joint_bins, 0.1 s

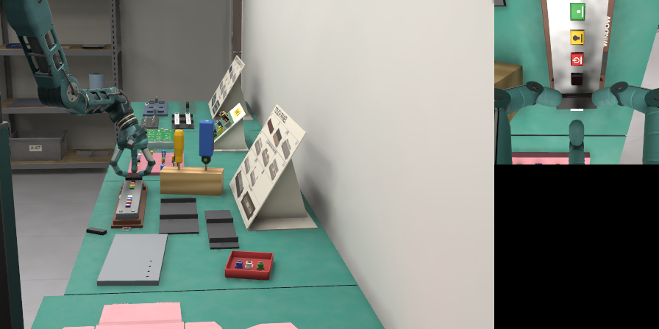R joints -87 18 66 -40 -87 -84, 174 385 52, 0 0 -100, -100 10 0, 40, tips 0 -28 137, 24 14 136, -25 14 137. Torso joints 827. Base. Camera 1130 -1435 638, -30 92 -26, 95 31 1

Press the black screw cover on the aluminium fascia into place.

128 129 125 128 130 130 69 128 128 128 128 128 128 128 128 128 128 128 128 128
